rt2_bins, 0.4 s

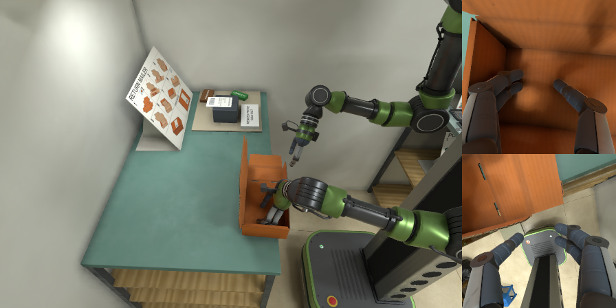R 398 -184 915, 19 8 -98, -23 -96 -13, 50, tips 0 -34 145, 12 33 147, -12 33 146. L 519 40 882, 49 5 -87, -4 -100 -8, 48, tips 0 32 145, 12 -33 146, -12 -34 146. Base. Camera 590 497 1646, 5 -69 -73, -100 -5 -2

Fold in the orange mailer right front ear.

0 170 152 119 140 151 129 155 128 128 128 128 128 128 128 128 128 128 128 128 128 128 128 145 128 129 128 128 128 128 128 129 129 128 128 128
